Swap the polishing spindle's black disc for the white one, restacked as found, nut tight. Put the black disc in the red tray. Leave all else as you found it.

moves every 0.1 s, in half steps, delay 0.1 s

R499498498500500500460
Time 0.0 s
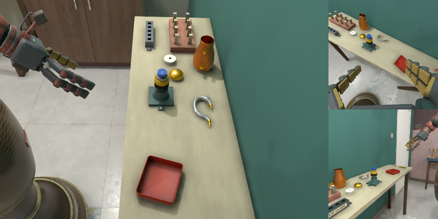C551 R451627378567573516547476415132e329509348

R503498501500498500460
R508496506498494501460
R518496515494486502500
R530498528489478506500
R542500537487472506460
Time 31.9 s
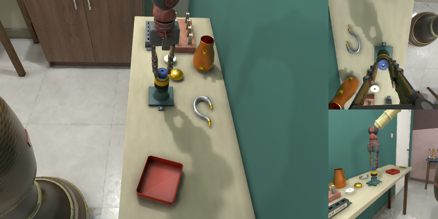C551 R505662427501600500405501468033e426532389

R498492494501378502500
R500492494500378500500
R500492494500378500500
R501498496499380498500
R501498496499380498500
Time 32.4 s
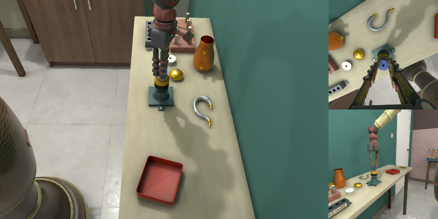C551 R505661427500600501480500402033e426532389

R501498496499408498500
R501496496500452500500
hold
hold
hold
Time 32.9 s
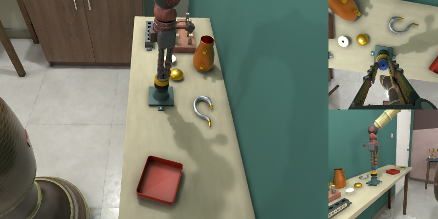C551 R505661427499600500522500402033e426532389

R501486497
R500474500
R494464513
R487464530501498497500
R473486558500496500500
R465510579500494500500
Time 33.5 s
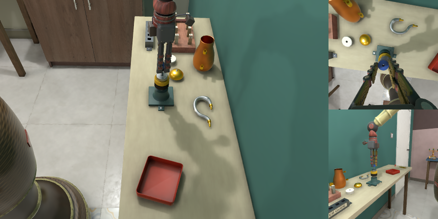C551 R503655431500600500523500403033e423530391

R460536589500494500500
R462552587500494500500
R465564579502494499500
R469574570502492499500
R474584555502492499500
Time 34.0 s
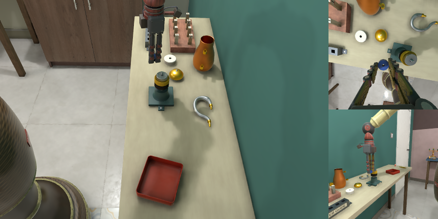C551 R495667453500600499528499404033e424539405

R479590545502494499500
R486586528503496501500
R492572513502496499500
R498550501
R497534497
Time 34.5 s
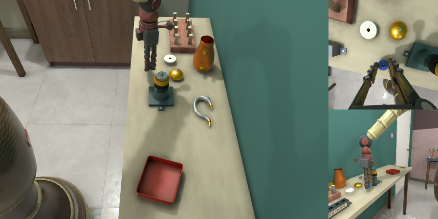C551 R491689462500600499534499406033e427552413

R499520496
R499514496
hold
hold
hold
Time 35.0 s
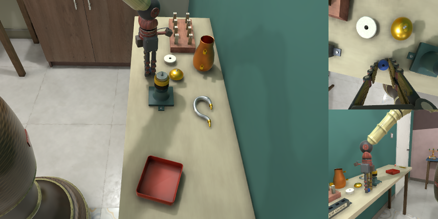C551 R491693462500600500533500406033e428554413

R499500496500500500516
hold
R499498496
hold
hold
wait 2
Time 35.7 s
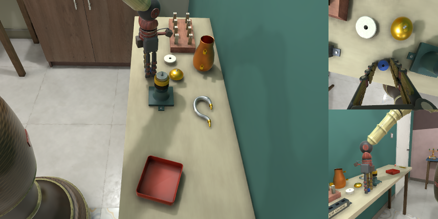C551 R491693462500600500533500406049e428554413

hold
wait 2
R499484498500500500521
R499466498501502497500
R502436493503506489500
R503412484503510478500
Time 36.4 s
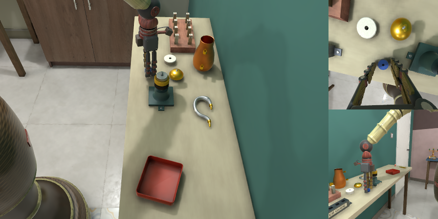C551 R491687462503600500532499405049e426549412

R508396472506514468500
R512392460508516466500
R518400446507518464500
R524410435505518465500
R526426422505518465500
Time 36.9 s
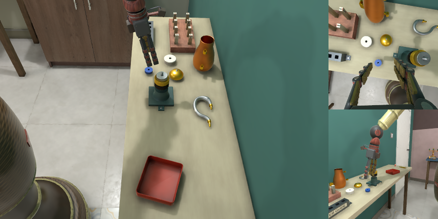C551 R494665453529596504520498402070e410528400

R530436414504518463500
R531456405505518465500
R531474403504516467500
R524504422504514473500
R516524448502510480500
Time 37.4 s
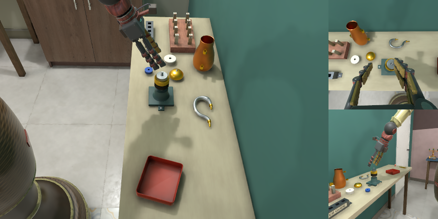C551 R501653431556583502505499400070e399525385

R508530474500506487500
R504522488
R501510496
hold
hold
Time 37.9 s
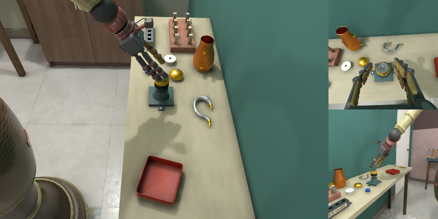C551 R503659427562579501502500400070e398532384

hold
hold
R497508499
R496522501
R496538501
R497542499
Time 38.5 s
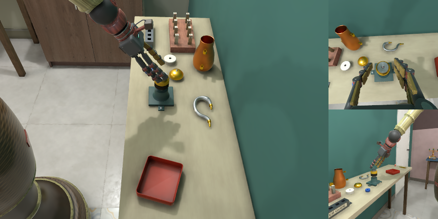C551 R503663428562579501502500400070e399535385

R499536496
R499522496
hold
hold
hold
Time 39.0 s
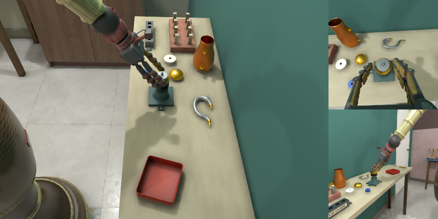C551 R503669427562579501502499400070e400539386

R499496498502502499475
hold
hold
hold
hold
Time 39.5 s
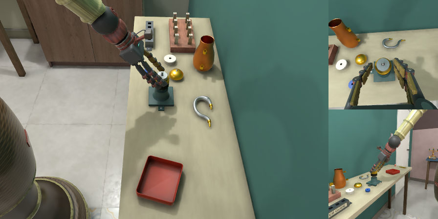C551 R503669427562578501501500400066e400539386

hold
hold
hold
hold
hold
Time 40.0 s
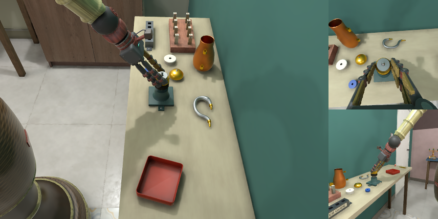C551 R503669428562578501501500400048e400539386

hold
hold
R499486496
R499470496
R499448496
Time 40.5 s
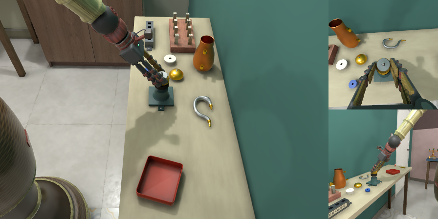C551 R503666428562578501501500400048e399538386

R499436496
R500436494
R499442485e492470490
R498464456500504500500e487482481
R496488425500508500500
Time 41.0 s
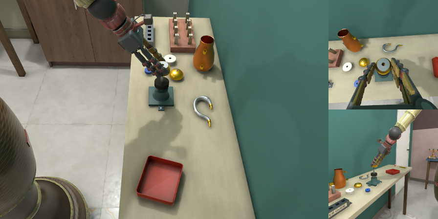C551 R503654424562578500500500400052e395528382

R494520401500512500504
R497538396499512498500
R495560398499514498500
R497572408499514498500
R495586422497514499500
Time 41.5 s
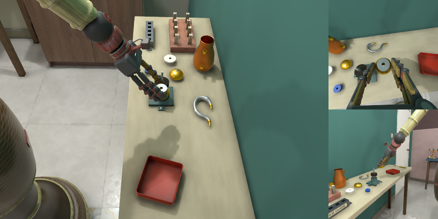C551 R502665400562578494490501401053e394535374

R494594437497512499500e529566499
R494592456499512498500
R496582474e541554516
R498558488499506498500e542536518
R499540496e537522517
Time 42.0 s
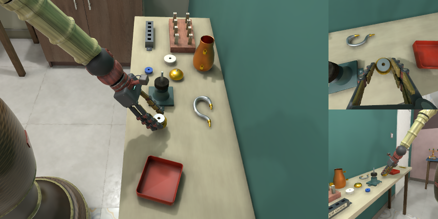C551 R501687390562578488482500402053e401549374

R498524501e523518513
R497514499500500500517e518512509
R497504499e513508506
R497500499e510504505
Re506504504
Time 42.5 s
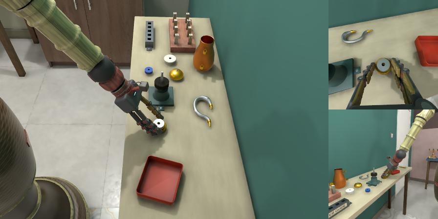C551 R501691390562578488481500402059e404551376

hold
hold
hold
hold
R499484498
R499468498
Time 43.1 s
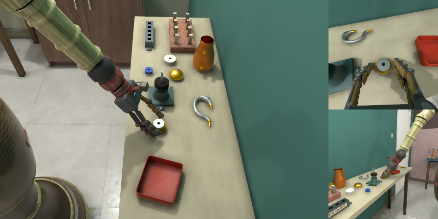C551 R501690390562578488481499402070e404551376

R501438504502498499500
R499416511502494499500
R501398527500492500500
R500396544501490502500
R505400564501488502500
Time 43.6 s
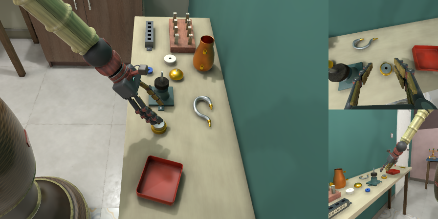C551 R501668397563578492487501401070e399535375

R504410575501486502500
R504422587498488501500
R503434596500488500500
R502460601501488502500
R502486594501488502500
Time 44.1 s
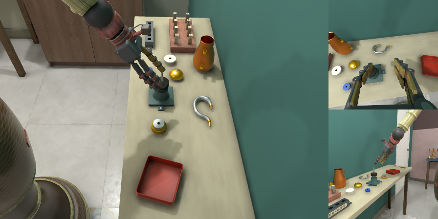C551 R502653420562578498497500400070e398522382

R501518567
R502534537502494499500
R499534509502496499500
R497520499
R497506497
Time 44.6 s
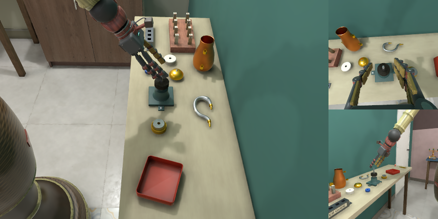C551 R503660427562578500501500400070e402527388

hold
hold
hold
R499514498
R499532498
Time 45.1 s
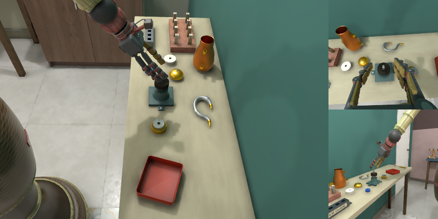C551 R503662428562578501501500400070e402528388

R497554497
R499556498
R497548497
R499530498
hold
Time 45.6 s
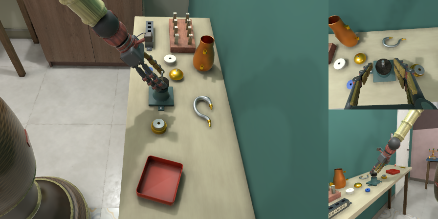C551 R503673428562578500501500400070e405538390

R499502496
hold
R497498497500500500475
R499496498
hold
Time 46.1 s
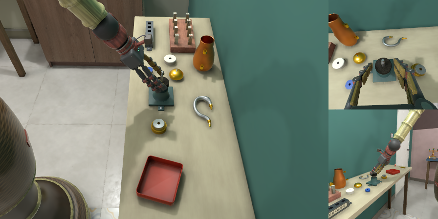C551 R503674428562578501501500400070e405538390

hold
hold
hold
hold
hold
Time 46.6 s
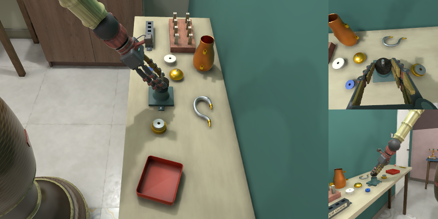C551 R503674428562578501501500400051e405538390

hold
hold
hold
hold
R499486498
R499470498
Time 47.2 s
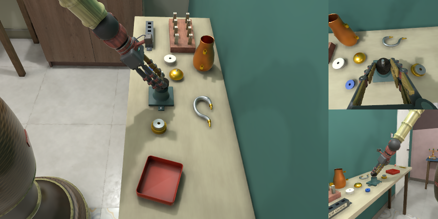C551 R503673428562578500501500400048e405538390

R499452498
R499440498
R499434498
R499434496
R499442492
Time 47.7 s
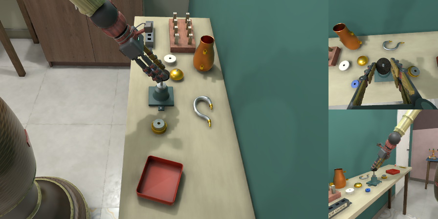C551 R503659428562578501501500400048e402528388

R501452478500502500500
R504466450500508500500
R504478418500512500500
R502490394500516500500
R504496385500516500500
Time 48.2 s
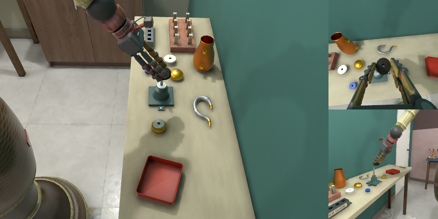C551 R503653411562578496493500400048e399522381

R505504382500518500500
R507510382500520500500
R505514382499520498500
R505516382497520499500
R503520383497520499500
